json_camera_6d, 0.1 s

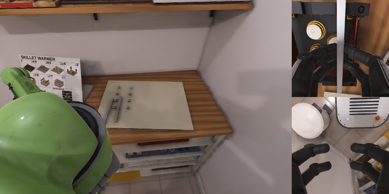R 238 646 534, 0 69 72, -78 -45 44, 34, tips 19 -25 130, 18 25 131, -18 25 131, -18 -25 130. L -567 87 781, 0 70 72, -10 -71 69, 6, tips 18 10 146, 18 -11 146, -18 -11 146, -18 10 146. Base. Head 39 46. Camera 1600, 0 -70 -72
{"right": {"position": [0.238, 0.646, 0.534], "rotation": [-0.631, 0.560, -0.536, -0.776, -0.452, 0.440], "gripper": 0.034, "thumb": [0.019, -0.025, 0.130], "index": [0.018, 0.025, 0.131], "middle": [-0.018, 0.025, 0.131], "ring": [-0.018, -0.025, 0.130]}, "left": {"position": [-0.567, 0.087, 0.781], "rotation": [-0.995, 0.074, -0.071, -0.103, -0.712, 0.695], "gripper": 0.006, "thumb": [0.018, 0.010, 0.146], "index": [0.018, -0.011, 0.146], "middle": [-0.018, -0.011, 0.146], "ring": [-0.018, 0.010, 0.146]}, "base": [0.000, 0.000, 0.000], "head": [0.684, 0.800]}

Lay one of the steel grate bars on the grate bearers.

{"right": {"position": [0.238, 0.646, 0.534], "rotation": [-0.631, 0.560, -0.536, -0.776, -0.453, 0.440], "gripper": 0.034, "thumb": [0.019, -0.025, 0.130], "index": [0.018, 0.025, 0.131], "middle": [-0.018, 0.025, 0.131], "ring": [-0.018, -0.025, 0.130]}, "left": {"position": [-0.566, 0.090, 0.783], "rotation": [-0.995, 0.072, -0.071, -0.101, -0.713, 0.694], "gripper": 0.000, "thumb": [0.018, -0.010, 0.135], "index": [0.018, 0.020, 0.127], "middle": [-0.018, 0.019, 0.128], "ring": [-0.018, -0.019, 0.128]}, "base": [0.000, 0.000, 0.000], "head": [0.682, 0.800]}
